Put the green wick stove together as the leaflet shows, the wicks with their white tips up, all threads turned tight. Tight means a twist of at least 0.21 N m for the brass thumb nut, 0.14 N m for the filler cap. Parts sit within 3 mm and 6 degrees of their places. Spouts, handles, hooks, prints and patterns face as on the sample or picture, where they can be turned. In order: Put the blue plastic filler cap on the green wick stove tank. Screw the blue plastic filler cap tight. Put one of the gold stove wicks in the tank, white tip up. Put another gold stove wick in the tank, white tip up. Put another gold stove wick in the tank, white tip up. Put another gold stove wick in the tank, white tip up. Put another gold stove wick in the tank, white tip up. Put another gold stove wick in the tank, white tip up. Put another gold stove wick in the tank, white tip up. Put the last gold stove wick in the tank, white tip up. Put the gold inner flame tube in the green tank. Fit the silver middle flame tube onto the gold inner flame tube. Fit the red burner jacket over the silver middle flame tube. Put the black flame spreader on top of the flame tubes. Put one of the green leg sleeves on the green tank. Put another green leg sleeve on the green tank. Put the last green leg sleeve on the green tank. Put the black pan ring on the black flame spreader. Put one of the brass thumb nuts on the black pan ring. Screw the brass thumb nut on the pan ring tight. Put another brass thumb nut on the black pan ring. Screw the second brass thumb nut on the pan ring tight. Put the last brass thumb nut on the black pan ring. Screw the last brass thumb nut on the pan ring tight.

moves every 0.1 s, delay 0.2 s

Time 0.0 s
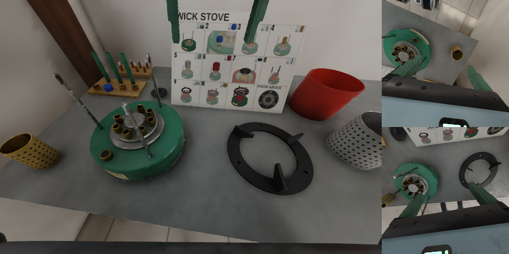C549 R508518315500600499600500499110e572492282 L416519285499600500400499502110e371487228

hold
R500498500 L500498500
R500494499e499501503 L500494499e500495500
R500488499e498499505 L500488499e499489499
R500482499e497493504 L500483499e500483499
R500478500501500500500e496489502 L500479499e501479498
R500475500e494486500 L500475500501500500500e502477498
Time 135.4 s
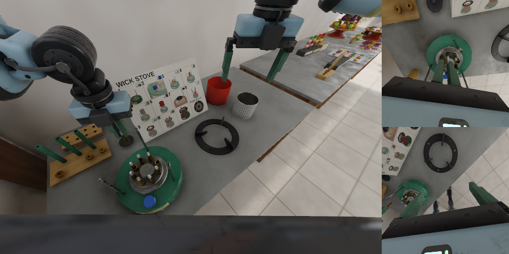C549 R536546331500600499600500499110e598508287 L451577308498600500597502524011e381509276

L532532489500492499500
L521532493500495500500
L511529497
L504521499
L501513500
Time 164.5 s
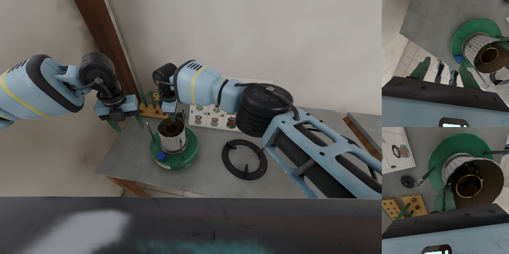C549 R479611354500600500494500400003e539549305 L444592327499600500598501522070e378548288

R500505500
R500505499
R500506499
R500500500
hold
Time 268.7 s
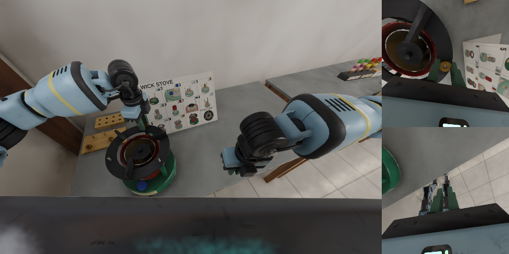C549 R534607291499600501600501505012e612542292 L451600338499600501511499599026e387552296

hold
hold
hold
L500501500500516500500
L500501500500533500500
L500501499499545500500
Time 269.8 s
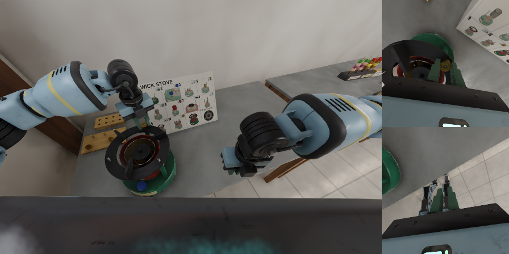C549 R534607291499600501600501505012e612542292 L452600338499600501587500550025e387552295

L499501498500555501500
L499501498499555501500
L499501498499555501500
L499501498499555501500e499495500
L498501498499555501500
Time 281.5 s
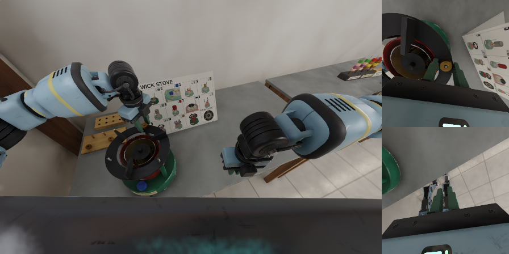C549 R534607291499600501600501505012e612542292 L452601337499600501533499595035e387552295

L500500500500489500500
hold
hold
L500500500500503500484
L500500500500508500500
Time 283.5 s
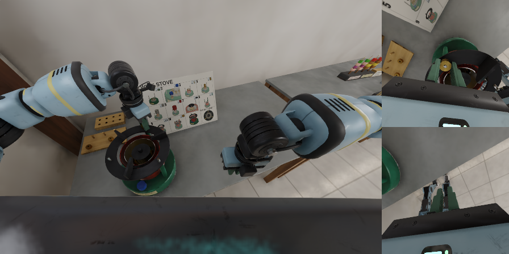C549 R534607291499600501600501505012e612542292 L452601338499600501559501419025e387551295

L499500499499555500500
L499500499500556501500
L499500499500555501500
L499500499499555501500
L499500499499555501500e500496500
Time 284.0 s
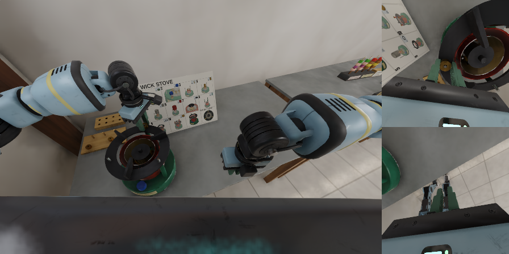C549 R534607291499600501600501505012e612542292 L452601338499600501460501408026e387549295

L499500499499555501500
L499500499499555501500
L499500499500555501500
L499500499500555501500
L499500499499555501500e500496501
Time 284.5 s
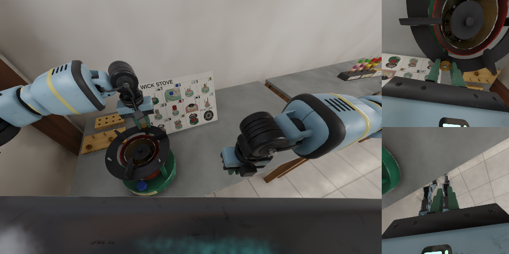C549 R534607291499600501600501505012e612542292 L452601338499600501401500488025e387548295

L499500499499551501500
L499500499500532501500
hold
hold
hold
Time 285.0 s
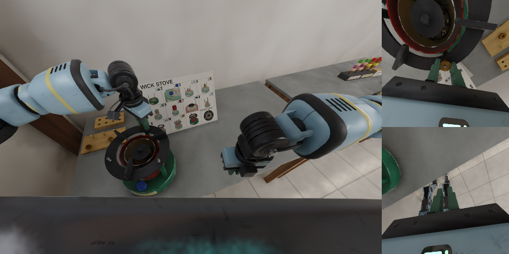C549 R534607291499600501600501505012e612542292 L452601337499600501422499563025e387547295

L499500499500498500510
L500500500500492500500
L500500501500473501500
L500500501500455501500
L500500500500447500500
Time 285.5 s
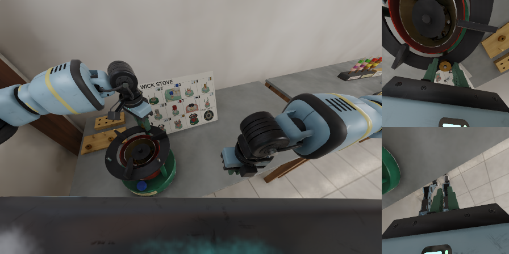C549 R534607291499600501600501505012e612542292 L452601337499600501416499555035e387547295

L500500500500445499500
L500500500500445500500e500499500
L500500500500445500500
L501500500501445500500
L500500500500445500500
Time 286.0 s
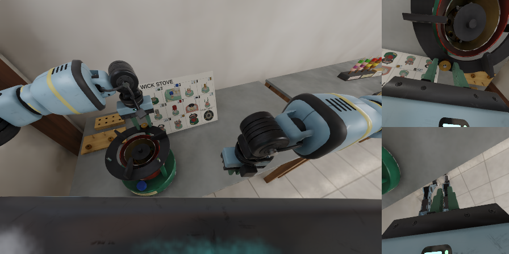C549 R534607291499600501600501505012e612542292 L452601338499600501409499459035e387548295

L500500500500445500500
L500500500500445500500
L500500500501445500500e499499499
L500500500501445500500
L500500500500445500500
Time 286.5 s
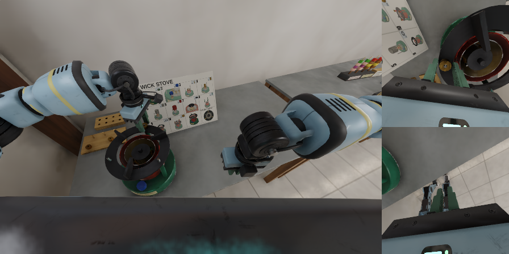C549 R534607291499600501600501505012e612542292 L452601338499600501489500401035e387549295

L500501500500445500500
L500500500501445500500
L500500500500445500500
L500500500500445500500
L500500500500445500500e499499500
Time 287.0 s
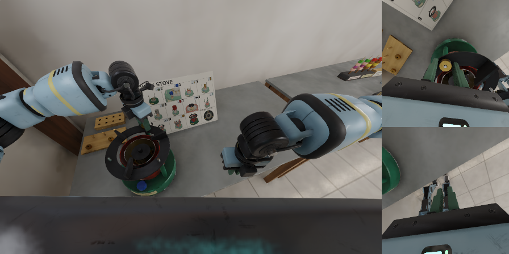C549 R534607291499600501600501505012e612542292 L452601338499600501580502441035e387550295

L500500500501445500500
L500499500501445500500
L500499500500445500500
L500500500500445500500
L500501500500445500500
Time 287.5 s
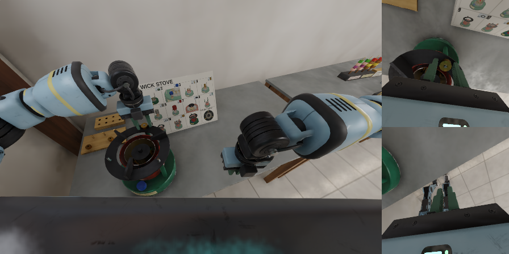C549 R534607291499600501600501505012e612542292 L452601337499600501592501539035e387551295

L500501499500445500500
L500500500500445500500e500500499
L500499500501449500500
L500499500501468500500
L500501500500488500500
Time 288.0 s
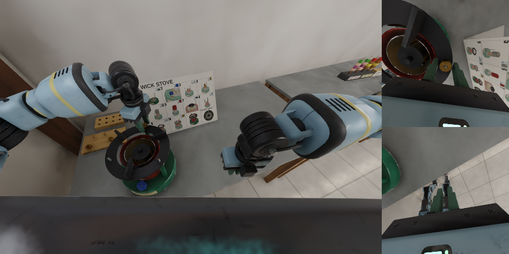C549 R534607291499600501600501505012e612542292 L452601338499600501514499599035e388553296

hold
L500500500
L500500500500501500484
L500500500500503500500
L500500500500508500500
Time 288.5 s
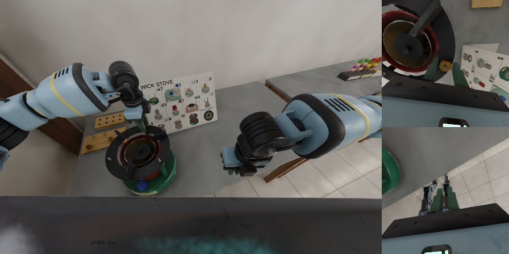C549 R534607291499600501600501505012e612542292 L452601338499600501495499600035e388553295

L500500500500526500500
L500500500499545500500
L500500500499554500500
L500500500500555500490
L500501500500555500500e499495500
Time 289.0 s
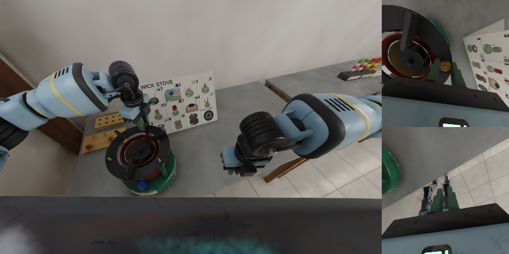C549 R534607291499600501600501505012e612542292 L452601338499600501542500591026e388553295

L500500500500555500500
L500501500500555500500
L500501500500555500500
L500500500500555500500
L500500500500555500500
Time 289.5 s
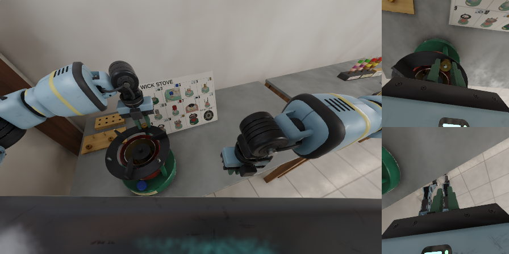C549 R534607291499600501600501505012e612542292 L452601338499600501599501510025e387551296

L500500500500555500500
L500500500500556500500e499495501
L500500500500556500500
L499500500500555501500
L499500500500555501500
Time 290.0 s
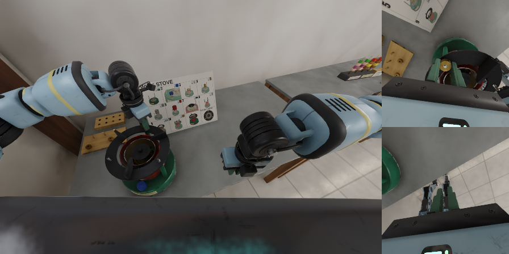C549 R534607291499600501600501505012e612542292 L452601338499600501559501419025e387550295

L499500500500555501500
L500500500500555500500
L500500500500555500500e500496500
L500500500500555501500
L499500500500555501500
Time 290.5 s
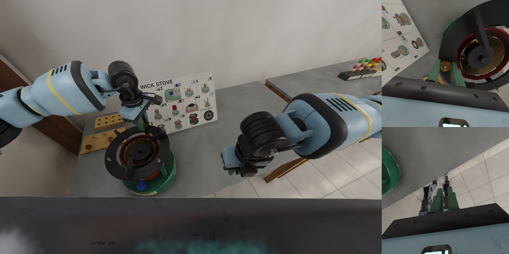C549 R534607291499600501600501505012e612542292 L452601337499600501460501408025e387549295

L499500500499555500500
L500500500499555500500
L500500500500555501500e501496500
L500500500500556501500
L500500500500556501500
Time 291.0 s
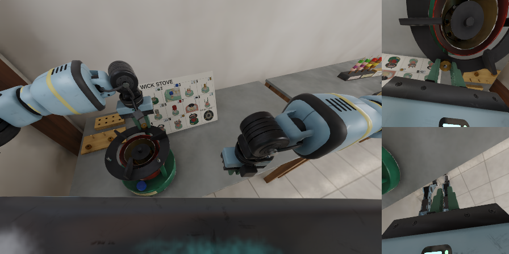C549 R534607291499600501600501505012e612542292 L452601337499600501401499487025e387549295

L500500500500551500500
L500500500500532500500
hold
hold
hold
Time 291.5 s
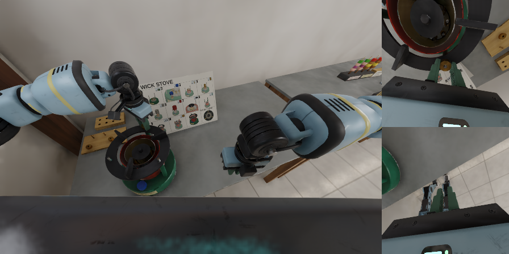C549 R534607291499600501600501505012e612542292 L452601338499600501422499563025e387548296

L500500500500498500510
L500500500500492500500
L500500500500475500500
L500500500500457500500
L500500500500449500500e500498501
L500500500500447500500
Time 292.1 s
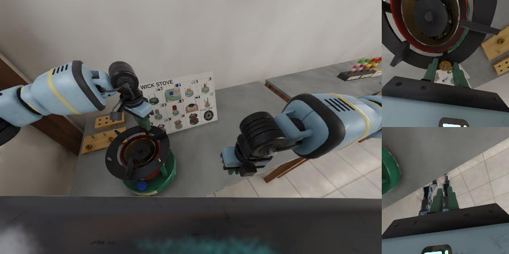C549 R534607291499600501600501505012e612542292 L452601338499600501412499548035e387548296

L500500500500446500500
L500500500500447500500
L500500500500447500500
L500500500500447500500
L500500500501447500500
